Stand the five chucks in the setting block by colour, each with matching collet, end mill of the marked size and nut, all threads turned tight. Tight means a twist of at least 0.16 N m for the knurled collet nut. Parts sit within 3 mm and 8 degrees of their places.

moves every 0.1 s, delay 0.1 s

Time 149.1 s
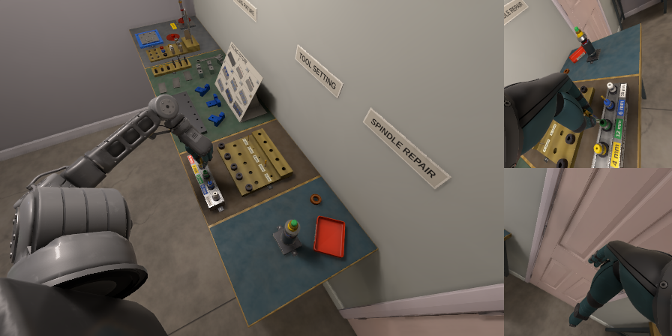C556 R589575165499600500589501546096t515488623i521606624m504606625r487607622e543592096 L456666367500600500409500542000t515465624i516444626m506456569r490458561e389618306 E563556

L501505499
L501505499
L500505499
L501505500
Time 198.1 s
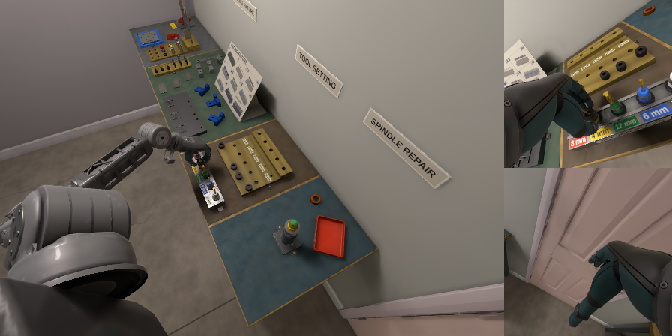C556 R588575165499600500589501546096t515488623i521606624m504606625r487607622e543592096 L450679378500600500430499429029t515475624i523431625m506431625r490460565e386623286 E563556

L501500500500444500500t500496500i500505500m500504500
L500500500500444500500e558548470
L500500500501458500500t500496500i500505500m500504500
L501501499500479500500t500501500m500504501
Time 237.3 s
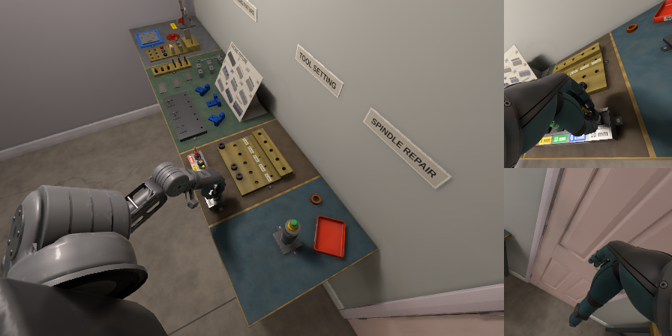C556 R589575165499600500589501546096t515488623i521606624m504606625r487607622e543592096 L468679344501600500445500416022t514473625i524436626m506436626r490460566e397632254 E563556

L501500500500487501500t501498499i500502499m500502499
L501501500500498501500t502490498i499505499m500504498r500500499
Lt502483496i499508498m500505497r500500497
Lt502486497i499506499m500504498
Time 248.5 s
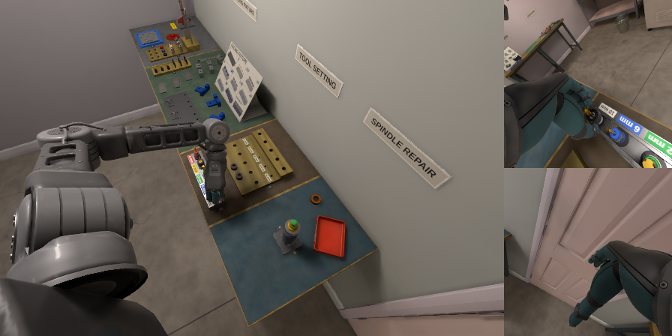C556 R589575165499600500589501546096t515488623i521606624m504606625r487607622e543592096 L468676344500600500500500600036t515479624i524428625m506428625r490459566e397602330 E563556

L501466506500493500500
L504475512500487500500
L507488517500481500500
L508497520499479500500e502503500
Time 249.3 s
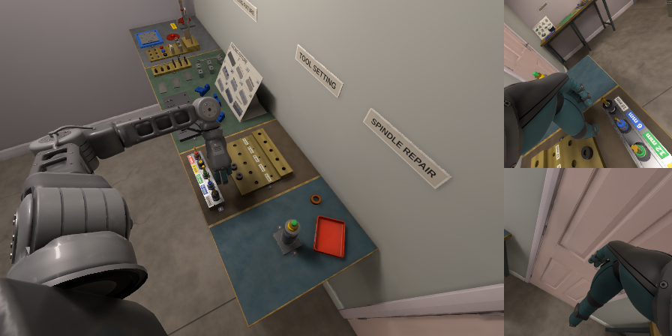C556 R589575165499600500589501546096t515488623i521606624m504606625r487607622e543592096 L473666356500600499456501590036t515479624i524428625m506428625r490459566e395605328 E563556

L506510516500480500500
L506510516500479500500
L506510516501479500500
L506511515501479500500e499506495
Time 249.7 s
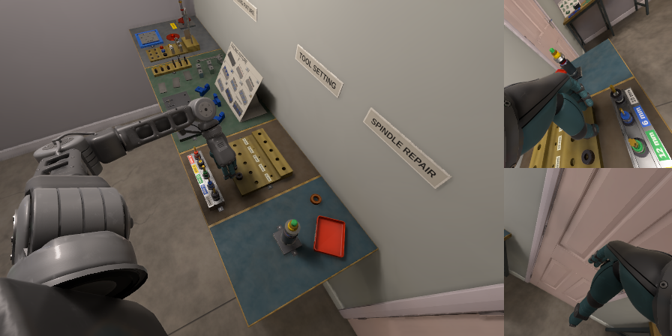C556 R589575165499600500589501546096t515488623i521606624m504606625r487607622e543592096 L475670363500600500432500573036t515479624i524428625m506428625r490459566e396608325 E563556

L506511515500480500500
L506511515500480500500
L506511516500480500500
L506511516501480500500
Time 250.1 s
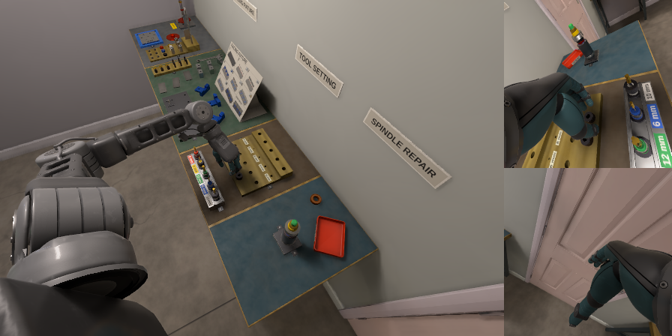C556 R589575165499600500589501546096t515488623i521606624m504606625r487607622e543592096 L477674369500600499414500551036t515479624i524428625m506428625r490459566e396611324 E563556

L506511517501480500500
L507512517500479500500
L507512518500480500500
L507512518501482500500
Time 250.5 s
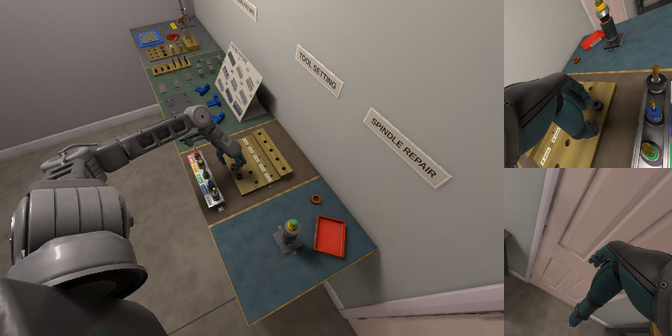C556 R589575165499600500589501546096t515488623i521606624m504606625r487607622e543592096 L480679376500600499403500525036t515479624i524428625m506428625r490459566e397614322 E563556

L505510514501486500500
hold
hold
hold
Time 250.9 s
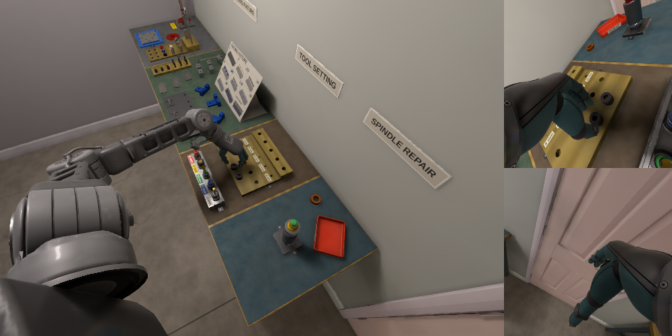C556 R589575165499600500589501546096t515488623i521606624m504606625r487607622e543592096 L481682379499600500401499512036t515479624i524428625m506428625r490459566e399615322 E563556

hold
L500507500
L500513500
L500515499
L500512499t500496500i500504500m500505500
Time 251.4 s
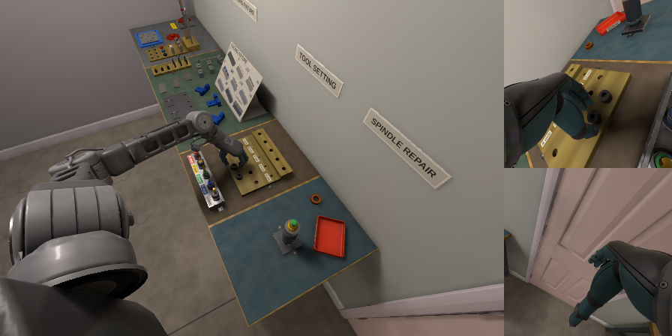C556 R589575165499600500589501546096t515488623i521606624m504606625r487607622e543592096 L481685379500600500401500513036t515479624i524428625m506428625r490459566e400617322 E563556

L500508500e501500501
L500505500t500496500i500504500m500505500
Lt500496500i500504500m500505500
Li500504500m500505500
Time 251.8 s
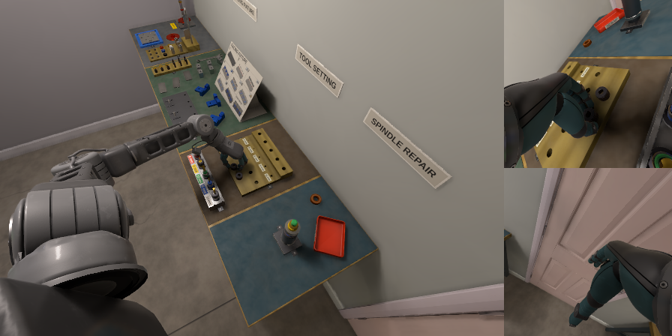C556 R589575165499600500589501546096t515488623i521606624m504606625r487607622e543592096 L481688379500600500401500513026t515474624i524432625m506434625r490459566e400617322 E563556

Lt500497500i500504500m500505500
Lt500499500i500505500m500501500
Lt500501500i500505500
Lt500499500i499500500m500502499
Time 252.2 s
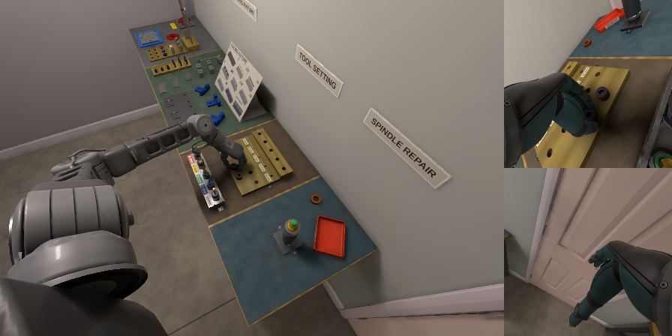C556 R589575165499600500589501546096t515488623i521606624m504606625r487607622e543592096 L481688379500600500401500513023t515474624i524437626m506436626r490459566e400617322 E563556

Lt500493498i499501499m500504498r500500499
L500496500500499500500t501486497i499503499m500506498r500500497
L499487500500497500500t501484496i499506498m500507498
L495476498500492500500r500500497
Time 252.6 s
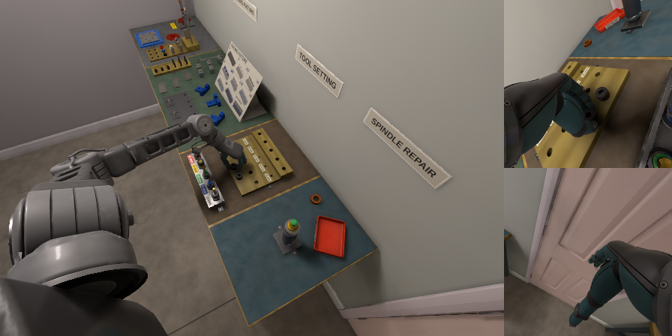C556 R589575165499600500589501546096t515488623i521606624m504606625r487607622e543592096 L481686379500600500401500511020t515471624i524436625m507437625r490459564e399616322 E563556

L488468495500487500500i499508498m499509497r500500497
L481467491500482500500i499507498
L477469489500480500500r500500497
L475472488500480500500m500507497r500499497
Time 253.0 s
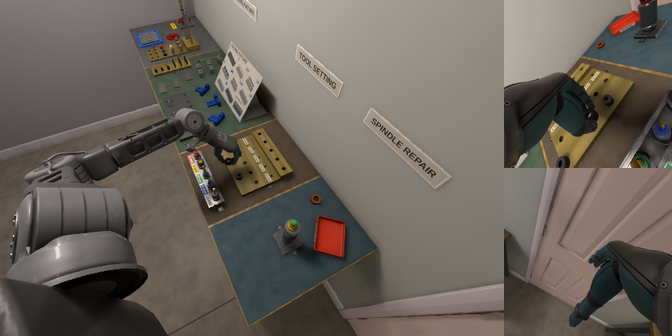C556 R589575165499600500589501546096t515488623i521606624m504606625r487607622e543592096 L475673376500600500401500489019t515471624i524437625m506438625r490459561e389613313 E563556

L474473488500480500500
L472476487500480500500r500499497e485509457
L469482486500480500500e494521448
L470492485500482500500e500523449
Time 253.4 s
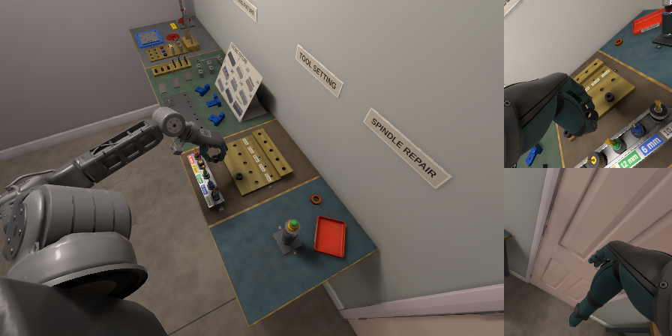C556 R589575165499600500589501546096t515488623i521606624m504606625r487607622e543592096 L463663371500600500408500462019t515471624i524437625m506438625r490458557e382616295 E563556

L474500488499487500500r500499499
L482504492499492500500
hold
hold
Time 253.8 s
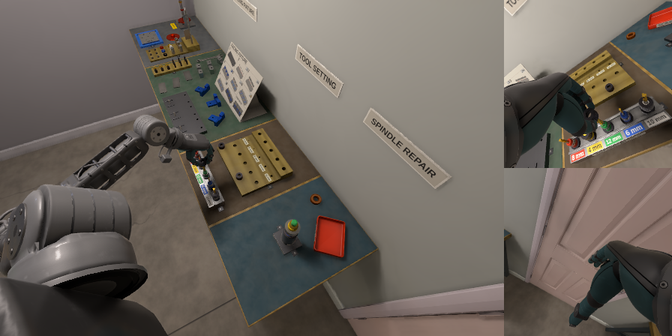C556 R589575165499600500589501546096t515488623i521606624m504606625r487607622e543592096 L456664367500600500414500449019t515471624i524437625m506438625r490457556e382619285 E563556

hold
L500500500
hold
L500501500
L501502500
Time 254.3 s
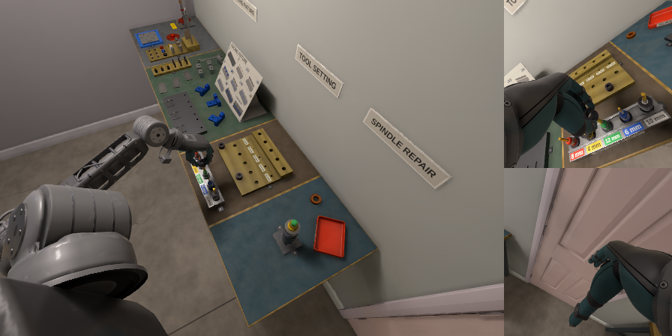C556 R589575165499600500589501546096t515488623i521606624m504606625r487607622e543592096 L456664367500600500414500450019t515471624i524437625m506438625r490457556e382619284 E563556

L501504500
L500505500
L500506500
L500506500
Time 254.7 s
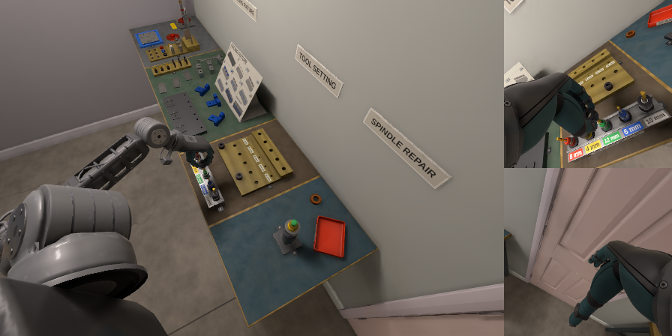C556 R589575165499600500589501546096t515488623i521606624m504606625r487607622e543592096 L456666367500600499414500450019t515471624i524437625m506438625r490457556e382620284 E563556

L500506500
L500506500
L500506500
L500506500
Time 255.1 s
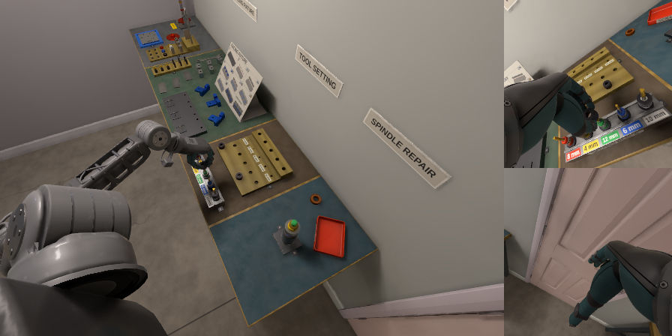C556 R589575165499600500589501546096t515488623i521606624m504606625r487607622e543592096 L456669367500600499414500450019t515471624i524437625m506438625r490457556e383620284 E563556

L500506500
L500506500
L500506500
L500506500
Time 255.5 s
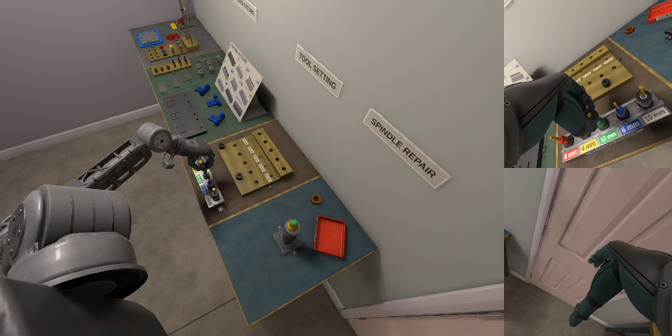C556 R589575165499600500589501546096t515488623i521606624m504606625r487607622e543592096 L456671367500600499414500450019t515471624i524437625m506438625r490457556e383621284 E563556

L500506500
L500506500
L500506500
L500506501
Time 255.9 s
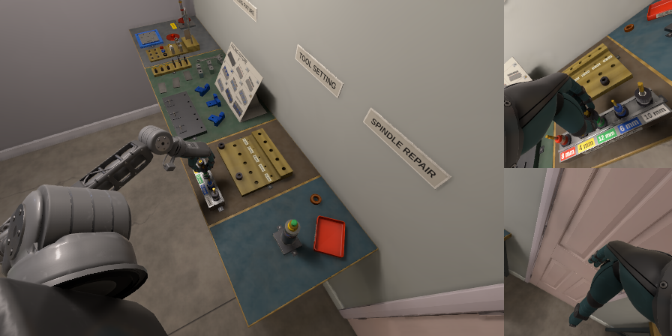C556 R589575165499600500589501546096t515488623i521606624m504606625r487607622e543592096 L456674367500600499414500450019t515471624i524437625m506438625r490457556e384621283 E563556

L500506501
L500506500
L500506500
L500506500
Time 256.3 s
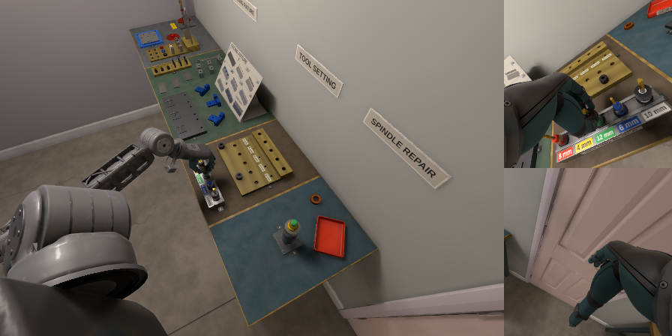C556 R589575165499600500589501546096t515488623i521606624m504606625r487607622e543592096 L456676367500600500414500450019t515471624i524437625m506438625r490457556e384622283 E563556

L500506500
L500506500
L500506500
L500505500
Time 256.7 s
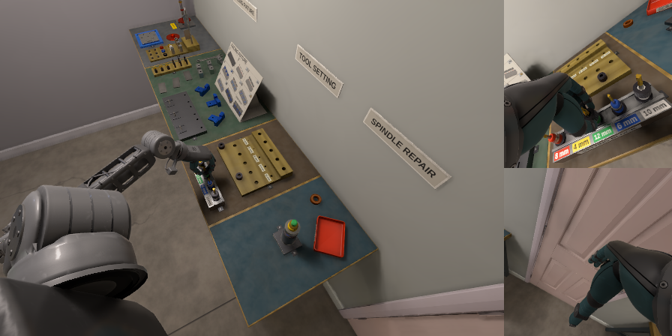C556 R589575165499600500589501546096t515488623i521606624m504606625r487607622e543592096 L456679367500600500414500450019t515472624i524438625m506438625r490457556e385623283 E563556

L500500500
L500499500
hold
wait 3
L500500500500502500500t502485496m500507497
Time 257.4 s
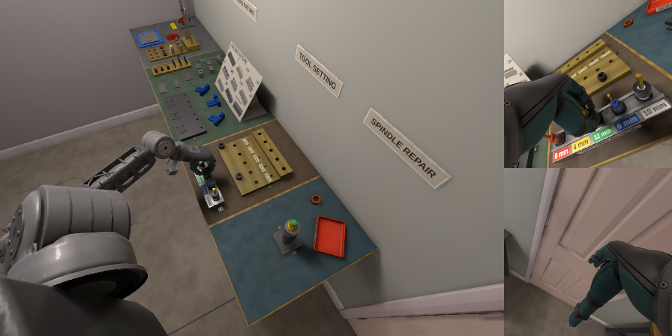C556 R589575165499600500589501546096t515488623i521606624m504606625r487607622e543592096 L456678367500600500414500450019t515472624i524438625m506438625r490457556e385623283 E563556

L500501500500517500500t502484495i499507498m500508497
L500501500500535500500t502483495
L500500500500546500500
L501501500500549500500
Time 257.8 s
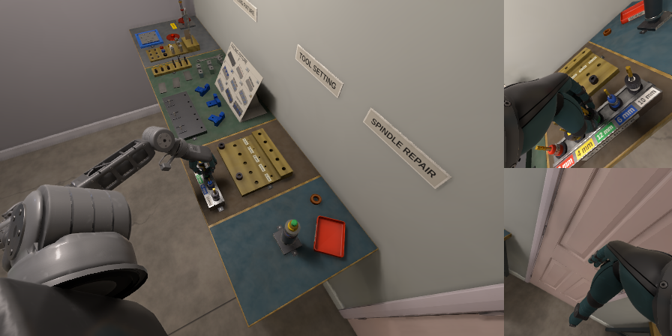C556 R589575165499600500589501546096t515488623i521606624m504606625r487607622e543592096 L456679367500600500401500486019t516471624i524438625m506438625r490457556e383618293 E563556

L501501499500549500500
L501501500500549500500
L501501500500549500500
L500501500500548500500
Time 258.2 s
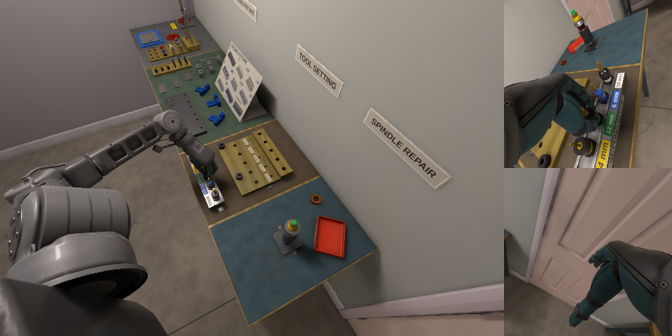C556 R589575165499600500589501546096t515488623i521606624m504606625r487607622e543592096 L456679367500600500414500552019t516472624i524438625m506439625r490457556e388613311 E563556

L500501500500540500500
L500501500500531500500
L500501500500518501500
hold
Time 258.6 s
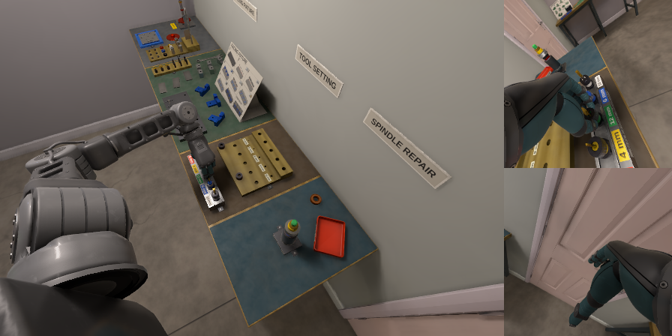C556 R589575165499600500589501546096t515488623i521606624m504606625r487607622e543592096 L456679367500600500446500584019t516471624i524437625m506439625r490457556e393609322 E563556

hold
L499500500500498500500t500487496i499506498m500506497
L499500500500495500500t500495499i499502499m500502499
L499500500500489500500t500501500i500499500m500499500
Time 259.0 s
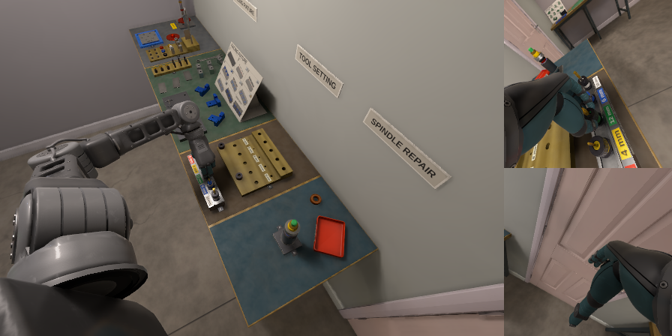C556 R589575165499600500589501546096t515488623i521606624m504606625r487607622e543592096 L456679367500600500444500583019t516471624i524437625m506438625r490457556e393609322 E563556

L499500500500481500500t501503500i500497500m500498500
L499501499500466500500t501504500i500496500m500496500
L500501499500452500500e480514457
L500501499500444500500t500501500i500497500m500496500r500500501
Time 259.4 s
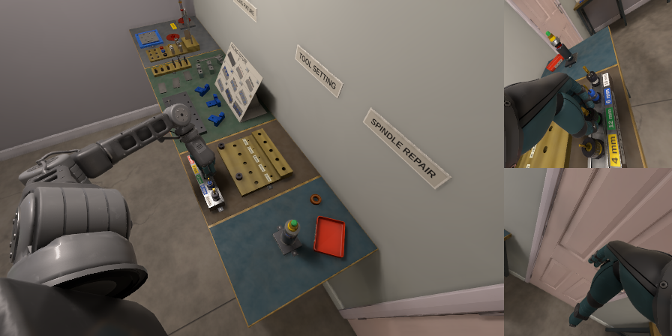C556 R589575165499600500589501546096t515488623i521606624m504606625r487607622e543592096 L456679367500600500414500551027t516475624i524433625m506434625r490457556e388613311 E563556

L500500500501442500500t499500500r500501505
L500500500501442500500r500503506
L500500500500443500500r500502507
L500500500500444499500i499500500r500501505
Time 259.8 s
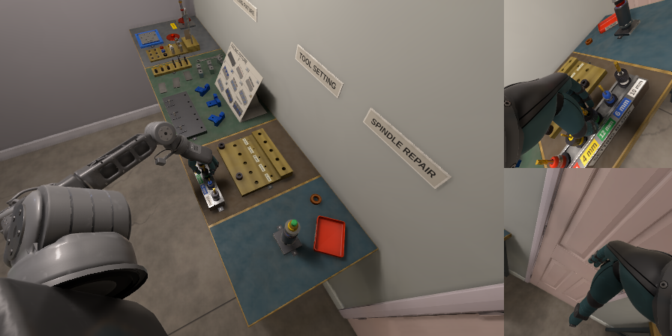C556 R589575165499600500589501546096t515488623i521606624m504606625r487607622e543592096 L456679367499600500401499484029t516475624i524431625m506431625r490459561e383617295 E563556

L500500500501444499500e514527450
L501500499501443499500r500500502
L502500500500443500500t499496500i500504500m500505500
L501500500500442500500e565549459
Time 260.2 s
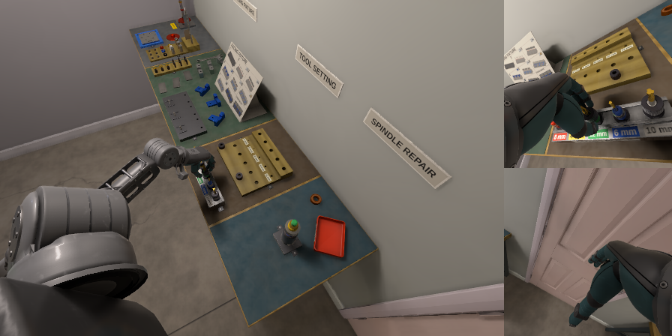C556 R589575165499600500589501546096t515488623i521606624m504606625r487607622e543592096 L456679367500600500449500414028t515475624i523432625m506432625r490460566e393632271 E563556

L500501500500444500500t500496500i500504500m500505500e561539474
L501501499500461500500t500501500i500504500m500505500e537521489
Li500504500m500501500
Lt501494499i500501500m500502499
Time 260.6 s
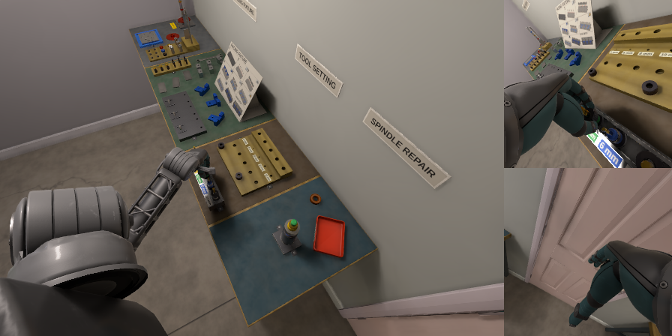C556 R588575165499600500589501546096t515488623i521606624m504606625r487607622e543592096 L456679367501600501501501400023t515474624i524437625m507437626r490460566e409642264 E563556

Lt501486497i499503499m500504498r500500497
Lt502481495i499505498m499507497
Li499507498
L501500500500502500500t502483495i499508497m499509496r500500497
